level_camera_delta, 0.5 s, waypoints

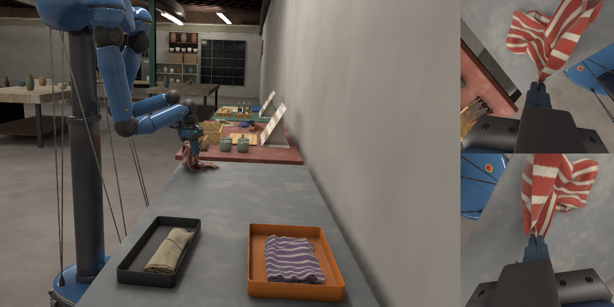R -153 425 1871, 15 98 13, 71 -20 68, 3. L -231 390 2025, 22 96 16, -76 28 -59, 3. Base. Camera 1342, 1 22 98, 100 -4 0

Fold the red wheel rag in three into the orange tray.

R558431479513526480503 L570451493510520483502 B500500500
